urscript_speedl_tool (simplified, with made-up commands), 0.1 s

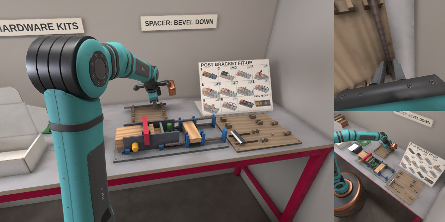R -79 484 953, 7 92 38, -17 -36 92, 23. Camera 510, -1 49 87, 100 2 0

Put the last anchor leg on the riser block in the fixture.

speedl(in_tool([0.000, 0.000, 0.000, 0.00, 0.00, 0.00]), a=5)
rq_move(203)
